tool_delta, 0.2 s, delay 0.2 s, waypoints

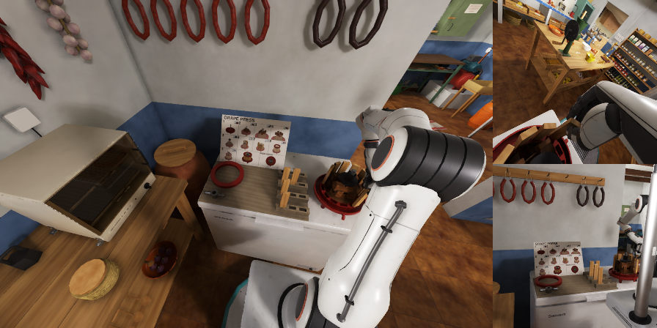R 522 572 403, 2 100 -1, 31 -2 -95, 8, tips 21 51 175, 34 80 178, 9 81 177, -15 61 80, -31 60 72. Base. Head 12 46. Camera 1637, 0 72 69, 100 0 0

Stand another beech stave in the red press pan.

R502496501500500500492t502521493i497487495m499491496r500499500l501500500 B500500500 E500500
